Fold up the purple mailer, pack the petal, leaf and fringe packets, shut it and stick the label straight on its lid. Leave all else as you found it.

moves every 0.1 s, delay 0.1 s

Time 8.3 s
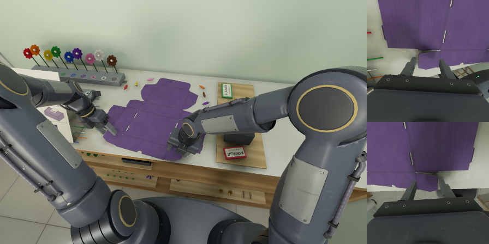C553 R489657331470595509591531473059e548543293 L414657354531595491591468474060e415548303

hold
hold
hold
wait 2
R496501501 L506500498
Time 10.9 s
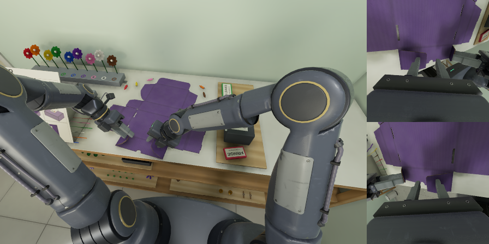C553 R464651339447583517579556477040e546549301 L439651346553583484580444476040e416546301

R496511500 L505511497
R498506500 L503506498
R501500499 L500500499
R508487497500500499500 L494488502500500502500
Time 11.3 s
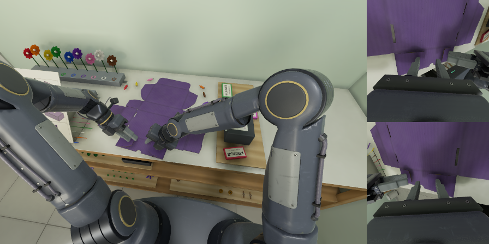C553 R462656340446582517579557477040e543552305 L442656346555582484579443476040e415548304

R516475495499500496503 L485476504501500505500
R524472492497500491500 L478471505503500509500
R528475491496500486506e506482474 L474474508505500513505
R527477496495500484500e501487479 L476477512505500516500
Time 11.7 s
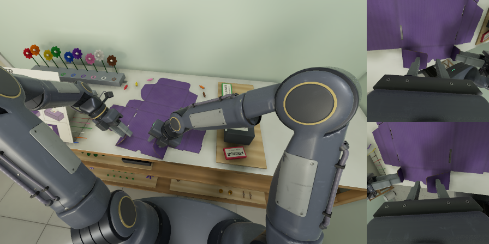C553 R468648338451586515583551476042e547546297 L436648347549586485583449475040e417545298

R527480504495500483506 L482480517505500517511
R527487521496500486500 L491487532504500514500
R527497537497500490503 L499497545503500510503
R529506545497500492500 L502505552502500508500
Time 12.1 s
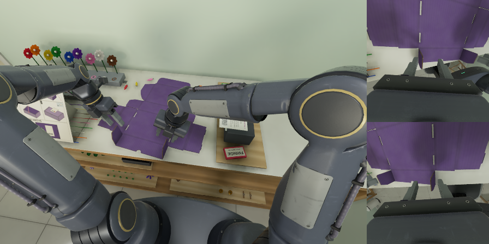C553 R480639341472596509592529473052e546542292 L427639357528596492592471473051e420542296

R528509543498500494500 L502509551502500506503
R529511543499500495500 L502511551502500505500
R529512542499500495505 L501512551502500505500
R530512542499500495500 L501513550502500505500
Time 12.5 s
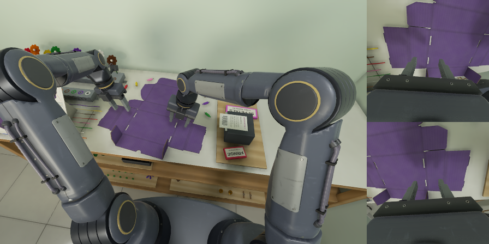C553 R492643360482598505594519472055e546550302 L428643379518598494594481472057e423550313

R528513540499500495500 L501513547503500505503
R521517529500500496500 L500517535502500504500
R512519515 L500519519
R506513506501500499500 L499514508501500501500
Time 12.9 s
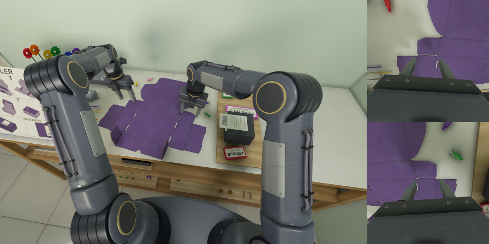C553 R503650377489599503595511472060e545560312 L428650399511599496595488472060e427563328

R503506502 L500505503
hold
L501499499
hold
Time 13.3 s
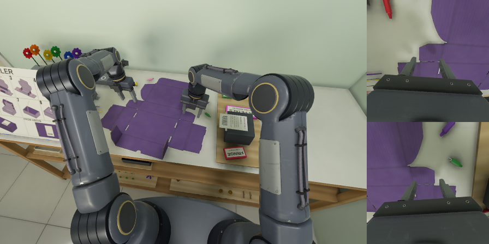C553 R505654379490599504595511472060e545562314 L427654402510599497595489471060e428566331

hold
R499508499 L500508500
R497517500500501500500 L499517501
R498518500 L500518501
R499513500 L501513500
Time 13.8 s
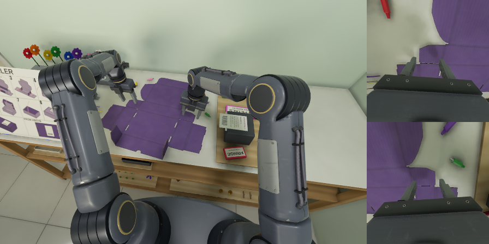C553 R504658379490599504595511471060e544564315 L427658402510599497595489471060e428568332

R498507499 L503506498
R496501500 L505501498
R494500501 L507500498
R494500501 L507500497
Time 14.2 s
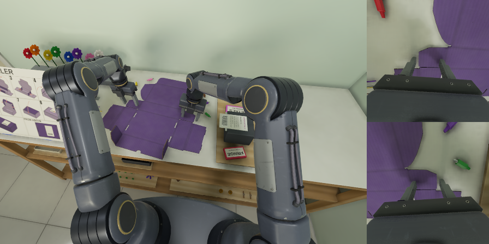C553 R503661380490599504595510471060e542566317 L428661402510599497595490471061e428569333

R496500500 L506500497
R497499500500500501500 L504499498
R496494500 L505494498
R496488500 L505488498
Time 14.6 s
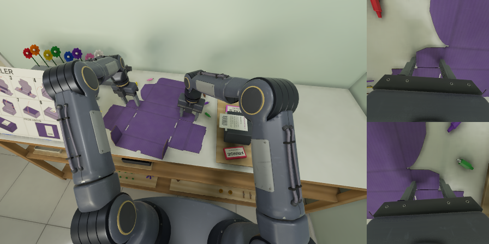C553 R502661380491600503595509471061e541567317 L429661402509600497595490472062e429569333

R494482500 L507483497
R492481501 L509481496
R490481501 L511482496
R488483502 L512484496
